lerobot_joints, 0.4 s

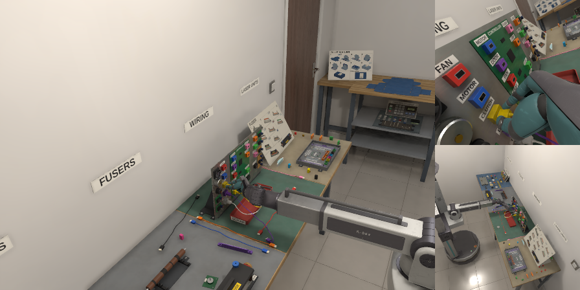R joints 10 89 153 -61 -40 147, 849 -238 1019, 93 -10 -36, -13 -99 -7, 0, tips 15 34 123, 16 60 122, 7 33 71, -8 29 65, -17 31 58. Torso joints 601. Base. Camera 373 1015 1964, 34 -81 -47, -93 -35 -6
{"j1.pos": 9.7, "j2.pos": 88.5, "j3.pos": 153.5, "j4.pos": -60.6, "j5.pos": -39.5, "j6.pos": 147.3, "grip.pos": 0, "thumb_x.pos": 14.9, "thumb_y.pos": 33.9, "thumb_z.pos": 122.8, "index_x.pos": 16.3, "index_y.pos": 59.6, "index_z.pos": 121.8, "middle_x.pos": 6.9, "middle_y.pos": 32.8, "middle_z.pos": 71.4, "ring_x.pos": -7.9, "ring_y.pos": 29.5, "ring_z.pos": 65.0, "little_x.pos": -17.3, "little_y.pos": 31.1, "little_z.pos": 57.6, "t1.pos": 601.4, "forward.pos": 0.0, "left.pos": 0.0, "turn_left.pos": 0.0}

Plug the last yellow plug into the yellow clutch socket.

{"j1.pos": 10.0, "j2.pos": 90.2, "j3.pos": 162.8, "j4.pos": -51.7, "j5.pos": -42.4, "j6.pos": 141.1, "grip.pos": 0, "thumb_x.pos": 16.9, "thumb_y.pos": 54.7, "thumb_z.pos": 114.3, "index_x.pos": 19.3, "index_y.pos": 40.2, "index_z.pos": 115.2, "middle_x.pos": 6.9, "middle_y.pos": 32.9, "middle_z.pos": 70.1, "ring_x.pos": -7.8, "ring_y.pos": 29.5, "ring_z.pos": 63.1, "little_x.pos": -16.8, "little_y.pos": 31.1, "little_z.pos": 57.5, "t1.pos": 601.3, "forward.pos": 0.1, "left.pos": 0.0, "turn_left.pos": 0.0}
